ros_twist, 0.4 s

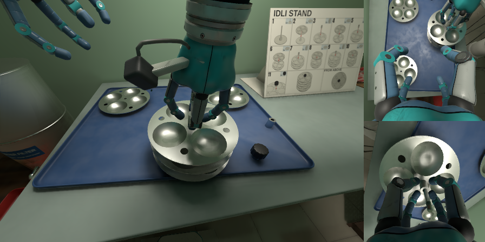R 333 -48 113, 13 7 -99, 98 -18 12, 29, tips 0 -21 123, 21 0 123, 0 21 123, -21 0 123. L 439 135 228, 0 -60 -80, -72 -56 42, 86, tips 0 50 124, 49 0 123, 0 -49 123, -49 0 123. Base. Head -6 42. Camera 160 -9 258, 74 -8 -67, -10 -99 0

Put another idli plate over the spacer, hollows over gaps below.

right_twist: {linear: {x: 0.000, y: 0.001, z: 0.104}, angular: {x: 0.00, y: 0.00, z: 0.00}}
right_gripper: {position: 0.029}
right_thumb: {thumb_x: 0.000, thumb_y: 0.000, thumb_z: 0.000}
right_index: {index_x: 0.000, index_y: 0.000, index_z: 0.000}
right_middle: {middle_x: 0.000, middle_y: 0.000, middle_z: 0.000}
right_ring: {ring_x: 0.000, ring_y: 0.000, ring_z: 0.000}
left_twist: {linear: {x: 0.000, y: 0.000, z: 0.000}, angular: {x: 0.00, y: 0.00, z: 0.00}}
left_gripper: {position: 0.085}
left_thumb: {thumb_x: 0.000, thumb_y: 0.000, thumb_z: 0.000}
left_index: {index_x: 0.000, index_y: 0.000, index_z: 0.000}
left_middle: {middle_x: 0.000, middle_y: 0.000, middle_z: 0.000}
left_ring: {ring_x: 0.000, ring_y: 0.000, ring_z: 0.000}
cmd_vel: {linear: {x: 0.000, y: 0.000}, angular: {z: 0.000}}
head: {pan: 0.00, tilt: 0.00}
